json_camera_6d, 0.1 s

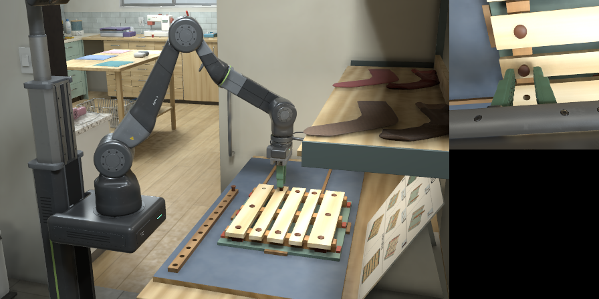R 177 101 1650, 2 95 30, -30 29 -91, 24. Base. Camera 685, -2 -95 -30
{"arm": {"position": [0.177, 0.101, 1.650], "rotation": [0.953, 0.077, -0.292, -0.302, 0.292, -0.908], "gripper": 0.024}, "base": [0.000, 0.000, 0.000]}

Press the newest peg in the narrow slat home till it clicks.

{"arm": {"position": [0.177, 0.100, 1.650], "rotation": [0.953, 0.078, -0.292, -0.302, 0.291, -0.908], "gripper": 0.000}, "base": [0.000, 0.000, 0.000]}
